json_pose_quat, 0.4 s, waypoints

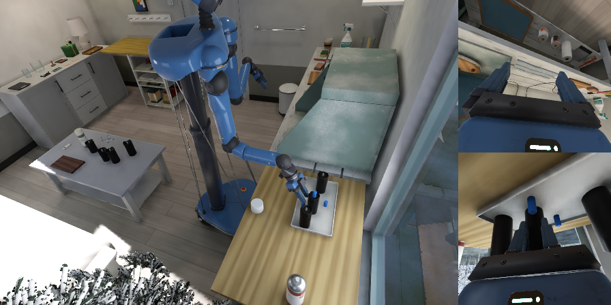R 485 -458 935, 46 -31 -83, 56 83 0, 29. L 288 541 1050, 57 0 -82, 0 100 0, 94. Base. Camera 318 -1286 1993, -16 73 -66, 99 11 -12
{"right": {"position": [0.485, -0.458, 0.935], "rotation": [0.280, 0.279, 0.914, -0.085], "gripper": 0.029}, "left": {"position": [0.288, 0.541, 1.050], "rotation": [0.297, 0.000, 0.955, -0.001], "gripper": 0.094}, "base": [0.000, 0.000, 0.000]}

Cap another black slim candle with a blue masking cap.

{"right": {"position": [0.484, -0.458, 0.898], "rotation": [0.281, 0.279, 0.914, -0.086], "gripper": 0.026}}
